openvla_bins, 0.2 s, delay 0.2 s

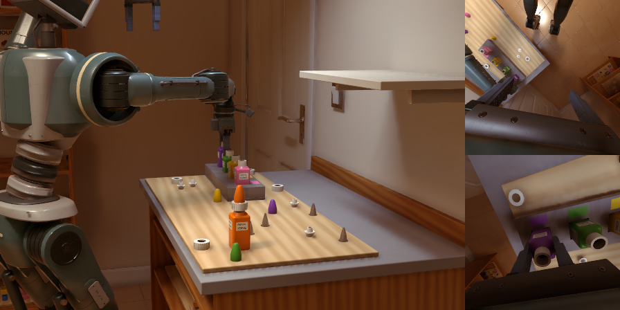R -26 -7 2056, 0 98 18, 22 18 -96, 39. L -279 -398 1949, 0 98 18, -77 -12 63, 110. Base. Camera 1320, 0 -98 -18

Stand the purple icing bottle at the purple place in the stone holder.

128 132 128 128 128 128 82 128 128 128 128 128 128 255 128 128 128
